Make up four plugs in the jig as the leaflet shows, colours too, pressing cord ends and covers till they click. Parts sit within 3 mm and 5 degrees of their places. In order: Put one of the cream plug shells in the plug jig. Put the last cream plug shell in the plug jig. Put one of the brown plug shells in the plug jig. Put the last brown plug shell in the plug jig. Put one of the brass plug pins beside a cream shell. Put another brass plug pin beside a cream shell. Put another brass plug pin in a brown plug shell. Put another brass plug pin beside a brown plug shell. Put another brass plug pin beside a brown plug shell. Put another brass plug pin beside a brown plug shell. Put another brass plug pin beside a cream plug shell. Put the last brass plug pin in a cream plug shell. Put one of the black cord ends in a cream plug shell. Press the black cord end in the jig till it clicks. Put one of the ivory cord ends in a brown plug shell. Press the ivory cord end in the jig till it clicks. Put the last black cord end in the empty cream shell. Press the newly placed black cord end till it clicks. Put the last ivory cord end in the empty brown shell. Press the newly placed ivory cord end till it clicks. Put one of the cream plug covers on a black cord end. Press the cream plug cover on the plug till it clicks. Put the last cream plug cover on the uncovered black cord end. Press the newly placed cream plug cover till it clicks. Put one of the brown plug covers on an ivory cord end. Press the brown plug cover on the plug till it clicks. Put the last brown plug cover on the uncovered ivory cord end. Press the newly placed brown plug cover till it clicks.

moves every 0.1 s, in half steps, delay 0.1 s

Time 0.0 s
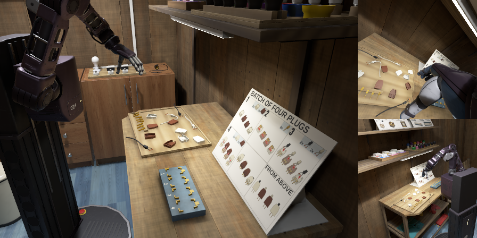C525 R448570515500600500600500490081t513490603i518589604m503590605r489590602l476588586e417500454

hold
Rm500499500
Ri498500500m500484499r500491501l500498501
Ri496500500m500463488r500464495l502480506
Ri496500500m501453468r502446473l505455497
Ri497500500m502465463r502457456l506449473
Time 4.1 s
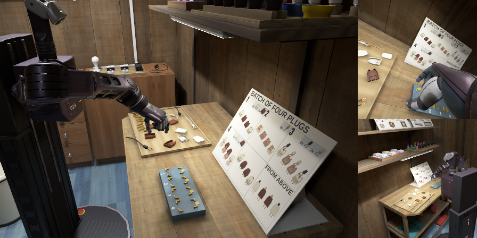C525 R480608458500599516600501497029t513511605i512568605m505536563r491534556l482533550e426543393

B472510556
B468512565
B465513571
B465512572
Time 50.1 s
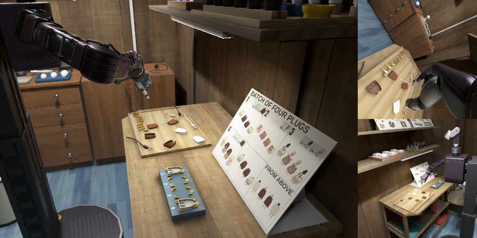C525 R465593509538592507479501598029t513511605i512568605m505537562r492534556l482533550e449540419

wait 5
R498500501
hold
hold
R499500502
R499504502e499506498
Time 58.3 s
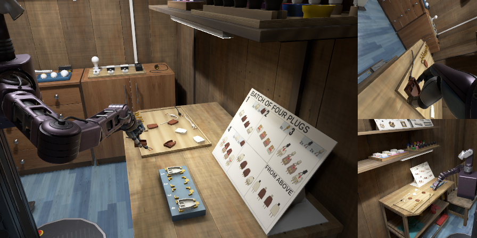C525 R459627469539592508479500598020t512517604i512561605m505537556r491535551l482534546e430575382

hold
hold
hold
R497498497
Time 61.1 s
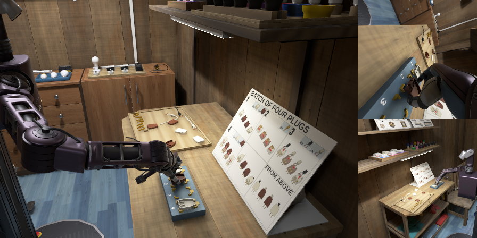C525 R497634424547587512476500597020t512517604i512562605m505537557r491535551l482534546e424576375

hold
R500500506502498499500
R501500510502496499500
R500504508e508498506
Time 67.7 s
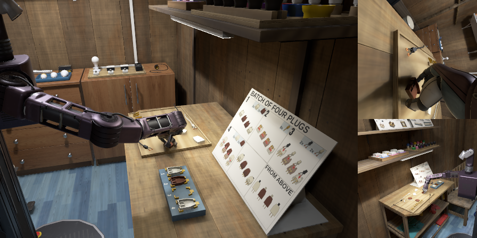C525 R488641490529586541419500559029t513510604i512568605m505537562r491534555l482533550e446588420

Rt500506500i500495500
hold
Ri500495500
Rt500504500i500494500
Rt500504500i500494500
Ri500494500
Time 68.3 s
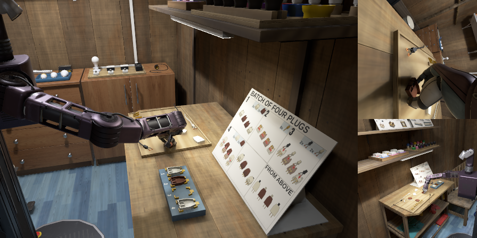C525 R488641490529587541419500559021t512516604i512562606m505537562r491534555l482533550e446588420

Ri501496499
Rt501504500i501494499m500500498r500500498l500500498
R498498501i501495499m500500497l501500498
R498492501t501506499i501494499r500500497
R499482502m500500498l501501498e505484497
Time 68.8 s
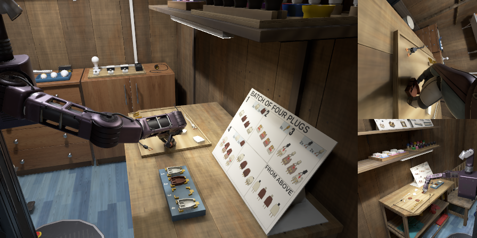C525 R488641490529587541419500559020t512516605i513561605m505537560r491534554l482533549e446588420

R497470503m500500498r500500498
R496470501
R498482501
R498492501
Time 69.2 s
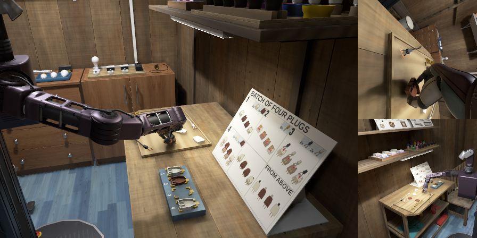C525 R488636491529586541419500559020t513516604i513561605m505537558r492534552l483534547e447585419

hold
hold
R499478496
R500458485498504501500
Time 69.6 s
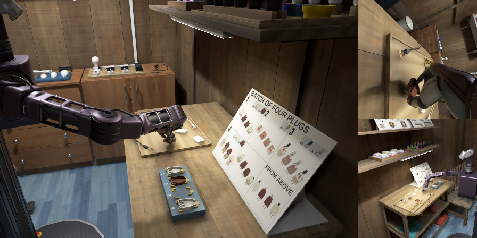C525 R488636491529587541419500559020t513516604i513561605m505537557r492534552l483534547e447584419

R504456451498514499500
R509468415499522498500
R512482389499528498500e468482403
R513494379499532498500e460484403
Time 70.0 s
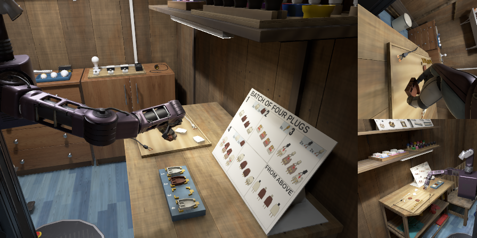C525 R490628481533587537424501565020t513516604i513561605m505537557r492534552l483534547e445580408

R515500376501534498500e453486407
R515500376501532496500
R514498374503532495500
R515500376503532495500
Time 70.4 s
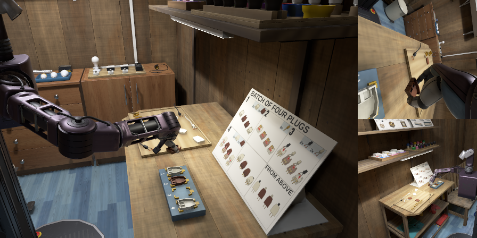C525 R494627452544585528444502583020t513516604i513561605m505537557r492534552l483534547e433577385

R514500380504532493500
R513500385504530493500
R513500393504528493500
R512502406502524493500
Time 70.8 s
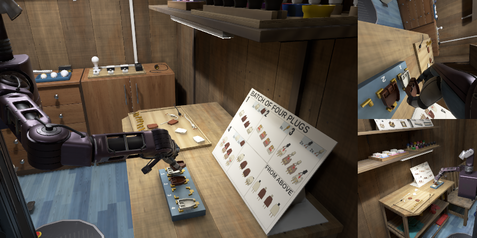C525 R497627426553582520464501593020t513516604i513561605m505537557r492534552l483534547e423575374

R510514427502520493500
R505524449503514495500
R501532473
R500530492
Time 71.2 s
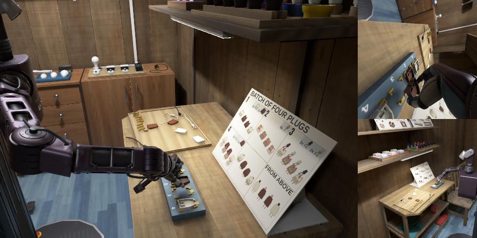C525 R499630413558580515475500597020t513516604i513561605m505537557r492534552l483534547e420575372

R499520502
hold
hold
hold
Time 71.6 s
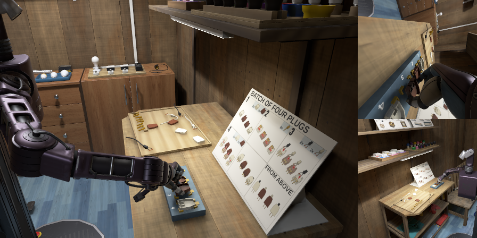C525 R500634412559580514476500597020t513516604i513561605m505537557r492534552l483534547e420576372

hold
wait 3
R500504500e505496503
R502508499
R501508502
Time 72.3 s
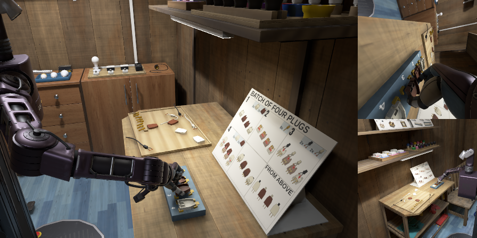C525 R500635411559580514476500597020t513516604i513561605m505537557r492534552l483534547e421576372

R498508501
R496504501501502502500
R496502501499502504500
R499500502497500511500
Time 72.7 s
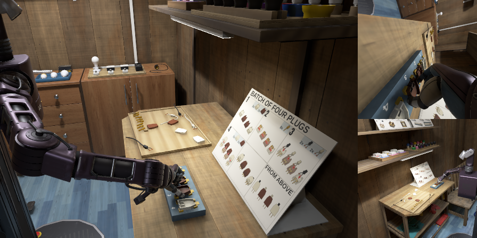C525 R500637411558580514477500597020t513516604i513561605m505537557r492534552l483534547e421576373

R502500501494500518500
R502500501495500514500
R501500502498500507500
R499500502
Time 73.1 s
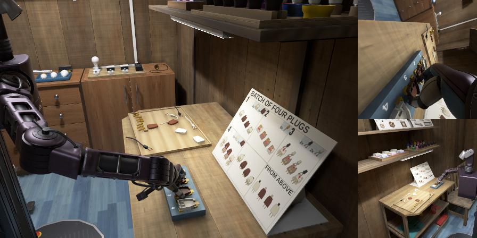C525 R500637411550586512477500597020t513516604i513561605m505537557r492534552l483534547e424577375

hold
hold
Rt501503500i500497500
Rt500501500i500500501
Rt500498500i500502500
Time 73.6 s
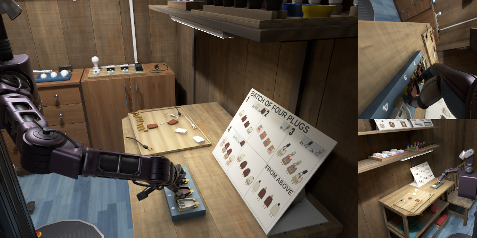C525 R500637411550586512477500597021t513516604i513561606m505537557r492534552l483534547e424577375

Rt500496500i501504500
Rt500495500i500504499
Rt500497500
Rt500499500i500502500
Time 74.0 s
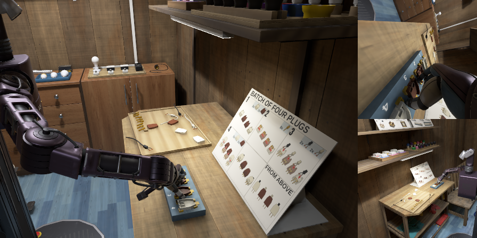C525 R500637411550586512477500597027t513512605i513565605m505537557r492534552l483534547e424577375

Ri500502500m500500502r500500502l500500501
R499496502i500501500m500500503
R499490502m500500503l500500501
R498482501m500500502r500500502l500500501
R498474501m500500502l500500501
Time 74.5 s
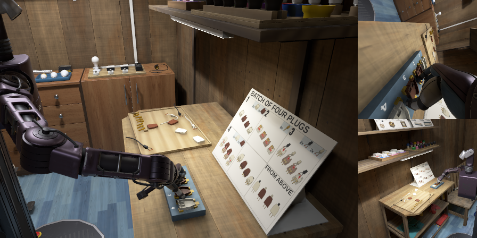C525 R500636412550586512477500597028t513511604i513567605m505536560r492534554l482533548e424577375

R498476501l500500501
Rr500500501l500500501
hold
hold
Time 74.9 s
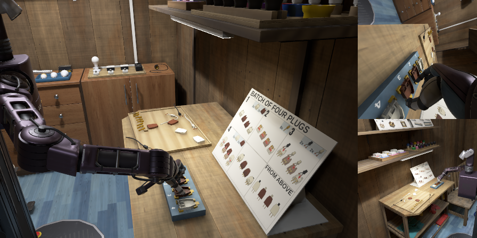C525 R500633411550586512477500597028t513511604i513567605m505536562r492534555l482533549e423575374

R493480514t500512500i500488500l500499501
R486462533
R468468568501500496500t500512500i500488500
R455486603502500493500t500509500
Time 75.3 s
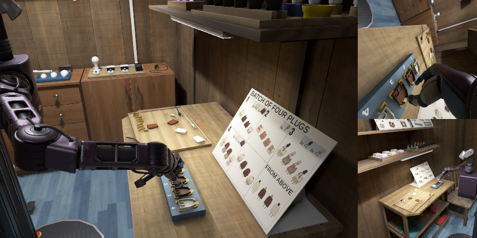C525 R498628416550586512477500597013t513521605i513557605m505536562r492534556l482533550e422574373

R444496624504500493500t500504500i500495500
R443498629504500493500t500504500
R442500631506500492500t500504499i501494499r500500499l501500499e518500514
R440500634506498492500t500501500i500499500r499500500l501500500
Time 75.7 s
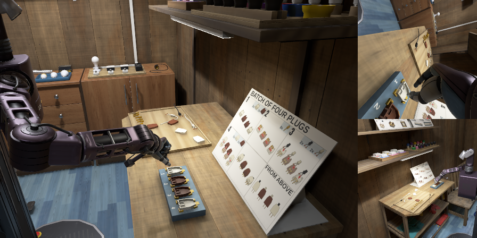C525 R487627441555583513477500597004t513527605i513551606m505536562r492534556l482532550e421573372

R440498632504498493500t500501500r500500501
R440500632504500493500r500500501
R442500631504500493500
R442500631504500493500
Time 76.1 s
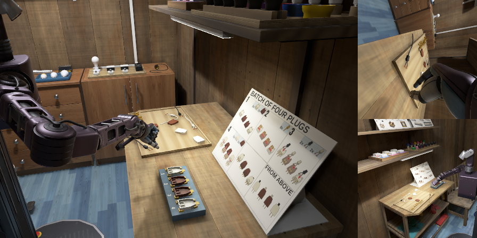C525 R474628471560579517476498597002t513529605i513550606m505536562r492534556l482532550e431577382

R441500629504500493500
R443498629506500492500
R444498631506500492500
R443500629504502493500
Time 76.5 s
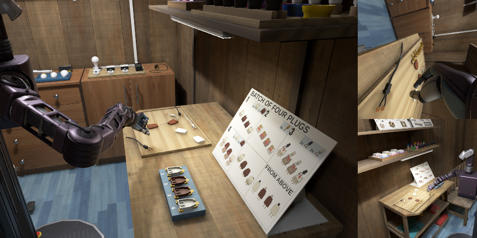C525 R464627495563575519476496597002t513529605i513550606m505536562r492534556l482532550e438587396

R445502620504502491500
R451506606504500493500
R461520581503498495500
R472534557501500496500
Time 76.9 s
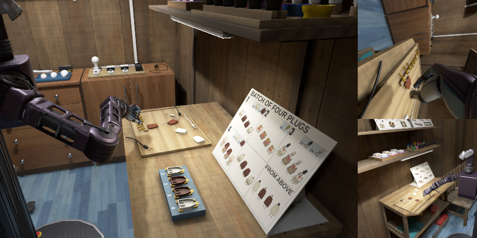C525 R453628518566572521476494597002t513529605i513550606m505536562r492534556l482532550e441600419

R483540531
R493536514
R497522503
hold
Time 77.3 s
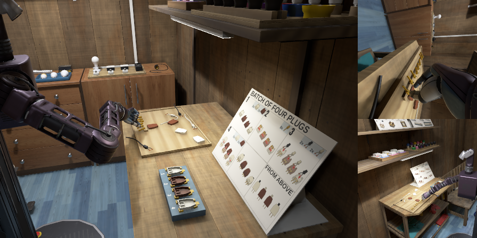C525 R451636524568571520476495597002t513529605i513550606m505536562r492534556l482532550e438606427

hold
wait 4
R500506500502498499500
R500512500
R498516501
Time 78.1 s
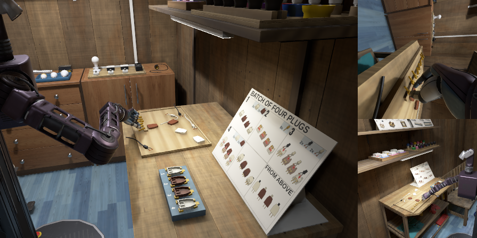C525 R451637524568571521476494597002t513529605i513550606m505536562r492534556l482532550e438607427

R498516501
R498516501
R498516501
R498510501
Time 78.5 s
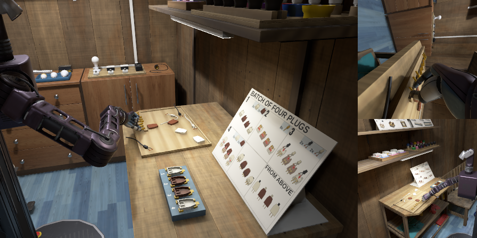C525 R451640524567571522475494597002t513529605i513550606m505536562r492534556l482532550e437609426

R499506502
Rt500499500
Rt501499500
hold
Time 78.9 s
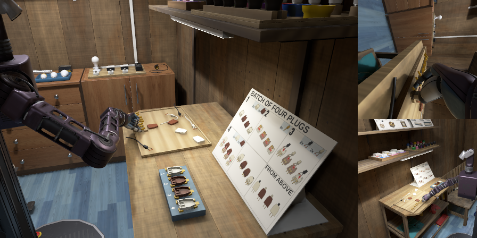C525 R451641524568570522475494597002t511529604i513550606m505536562r492534556l482532550e436610426

Rt502499500
hold
Rt502504500i501494500
hold
Rt501504500i501493499
Rt501504500i501494499
Rt501504500
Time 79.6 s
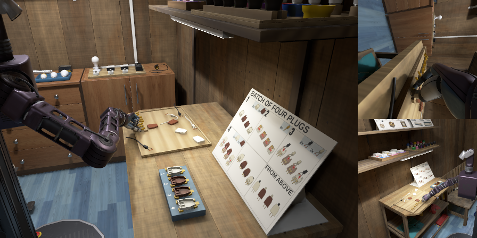C525 R451641524568570522475494597000t512532604i514546606m505536562r492534556l482532550e436610426

Rt501504500
Rt501503499i501495498r500500499
Rm500500498r500500498l500501499
R500500500t501504499i501493498r500500497l500500498
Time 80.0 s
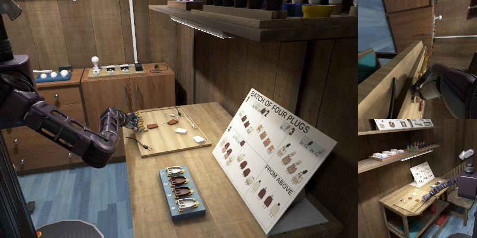C525 R451641524568570522475494597000t512533604i514544606m505536562r492534555l482533550e436610426

R500494500500500500500t501504499m500500498l500500498
R500484500m500500498l500500498
R499470502
R498470501
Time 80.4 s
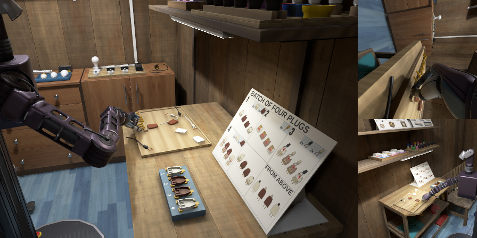C525 R451639524567570522475493597000t512533605i514543605m505537559r492534553l482533548e436609426

R498484501i501496499r500501499
hold
hold
R499474498e512480497
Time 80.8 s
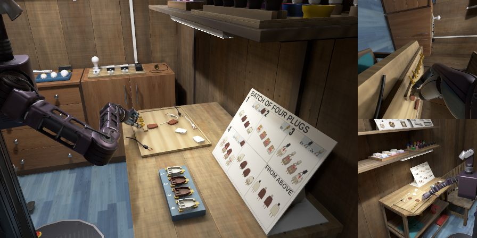C525 R451636524567570522475493597000t512533605i514543605m505537559r492534552l482533547e438607426

R504452484
R519452445501502502500
R531470407501504504500
R541482382501504504500
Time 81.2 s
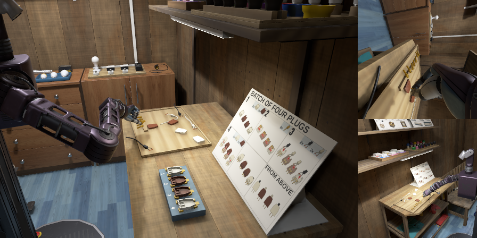C525 R454629516567571522476493597000t512533605i515543605m505537559r492534552l482533547e440602421

R545494372501504504500
R546498370499504504500
R545500372499504504500
R545500372501506504500
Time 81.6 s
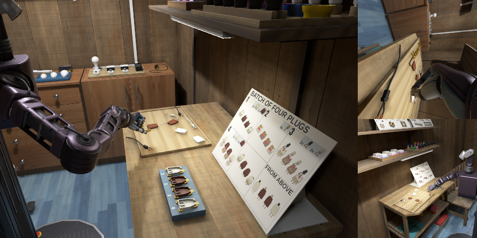C525 R463627490566573520479492597000t512533605i515543605m505537559r492534552l482533547e436592396

R546500370501506504500
R546500370499504504500
R545500372499504504500
R539500390499504504500
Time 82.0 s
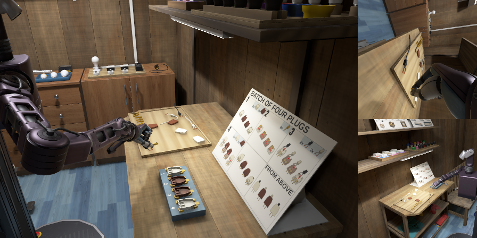C525 R473628462564575518482491598000t512533605i515543605m505537559r492534552l482533547e425578376

R532498411501504502500
R530500420501504502500
R531500413499504502500
R534500400499504504500
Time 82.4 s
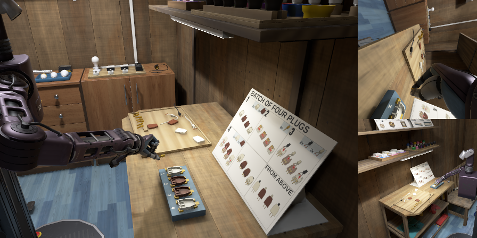C525 R481628440563576516486491599000t512533605i515543605m505537559r492534552l482533547e415570367

R537498391501504504500
R543498381501504504500
R544496383501504502500
R539498390501504502500
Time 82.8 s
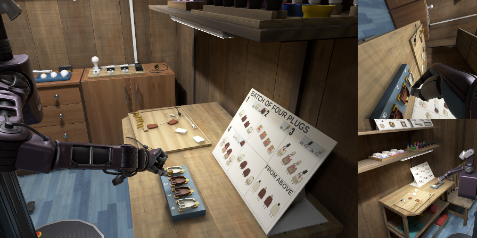C525 R488627418561578515489490599000t512533605i515543605m505537559r492534552l482533547e411568365

R533502406501504502500
R528512424499504502500
R520522449
R508530477
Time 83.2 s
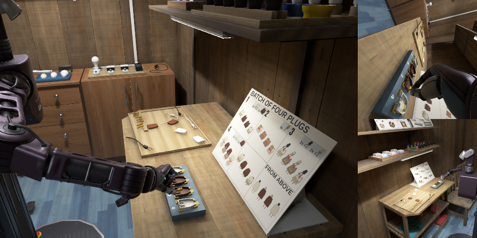C525 R495629400560578514492489599000t512533605i515543605m505537559r492534552l482533547e412569366

R501528496
R498516501
hold
hold
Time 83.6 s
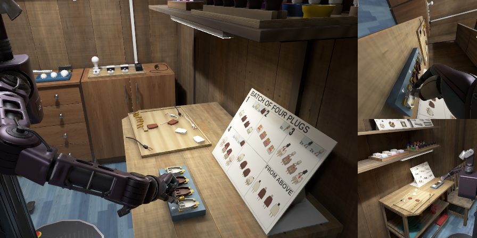C525 R496634398561578513492489599000t512533605i515543605m505537559r492534552l482533547e414571367

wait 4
R501498502502502506500
R501498502503502512500
R501498502504504515500
R500498500507504519500
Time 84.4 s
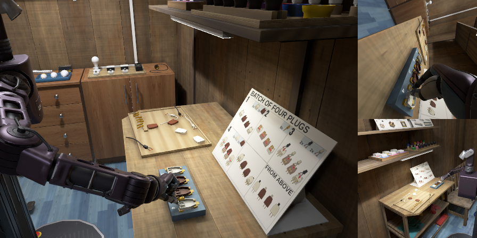C525 R496634398557581514493488599000t512533605i515543605m505537559r492534552l482533547e415572367

R500496500507504519500
R501498502504504515500
R501500502
R501502502
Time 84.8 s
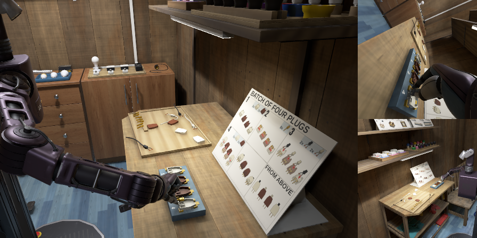C525 R496634398547587516498484599000t512533605i515543605m505537559r492534552l482533547e417573369

hold
hold
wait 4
R498502501501500502500
R498504501502500501500
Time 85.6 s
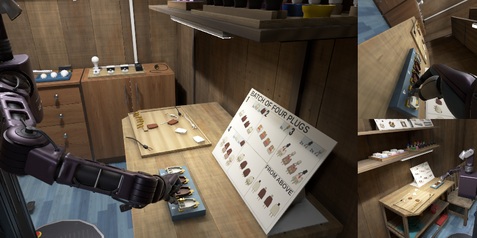C525 R496634398547587515498484599000t512533605i515543605m505537559r492534552l482533547e418573369

R499506502
R498504501
R496504501
R496504499
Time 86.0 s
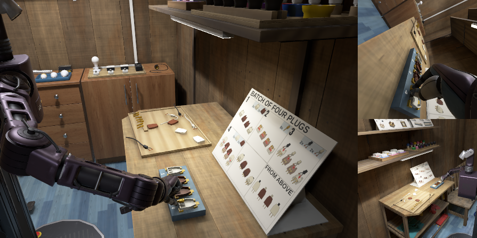C525 R496636398546587516498482598000t512533605i515543605m505537559r492534552l482533547e418574370

R496504501
hold
R499502502
R499502502
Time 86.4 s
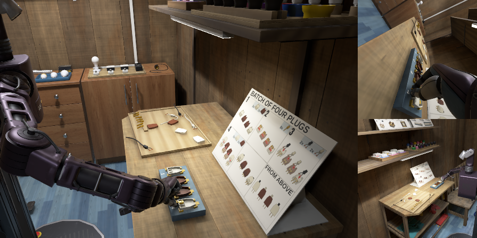C525 R495636398546587516498482598000t512533605i515543605m505537559r492534552l482533547e418574370

R499502502
hold
R501500502
hold
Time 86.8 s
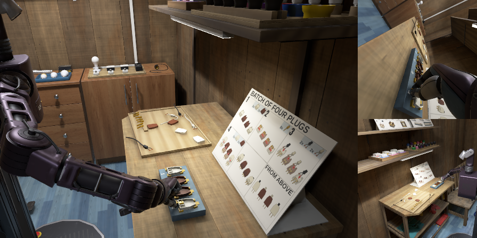C525 R495637398546587516498482598000t512533605i515543605m505537559r492534552l482533547e418574370

Rt502506498
hold
hold
Rt501503499i500498499
Rt499500500i499500500
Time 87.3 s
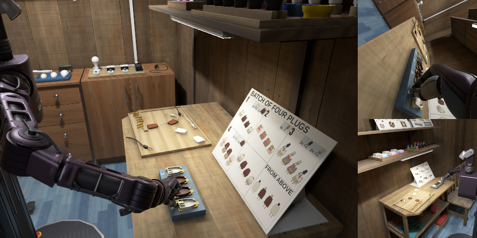C525 R495637398546587516498482598000t512533605i515543605m505537559r492534552l482533547e418574370

Rt500498500i500502500
Rt500496500i500505501
Rt501495500i500509500m500500501r500500501l500500501
Rt501495500i499510500m500500502r500500502
